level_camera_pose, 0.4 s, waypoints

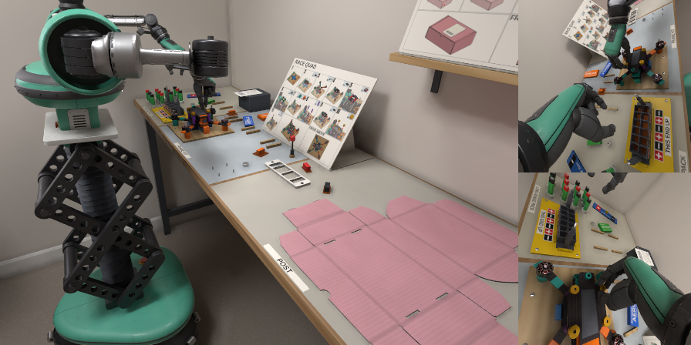R -229 403 1343, 1 100 0, 7 0 100, 7, tips 13 36 123, 24 57 124, 6 59 124, -10 40 59, -21 40 54. L -362 309 1522, 1 100 0, -92 1 39, 21, tips 15 -22 125, 16 -72 125, 6 -44 75, -10 -40 66, -21 -39 60. Base. Camera 494, 0 47 88, 100 1 0
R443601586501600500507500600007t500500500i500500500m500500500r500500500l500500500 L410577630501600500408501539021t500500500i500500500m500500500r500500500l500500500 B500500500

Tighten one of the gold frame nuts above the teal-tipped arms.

R443601586501600500528500596000t505511497i499495499m500494498r500501497l500501498 Li500501500m499500501
